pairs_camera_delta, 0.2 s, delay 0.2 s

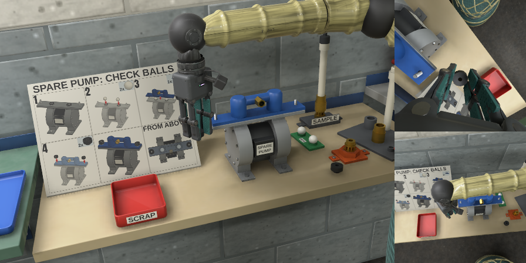R 0 -8 992, 9 89 44, -69 38 -62, 29. Camera 1406, -8 -89 -45

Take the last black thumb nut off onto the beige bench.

position x=-10 y=+77 z=+7 rotation rx=+2.1 ry=+22.9 rz=+11.7 grip=-10
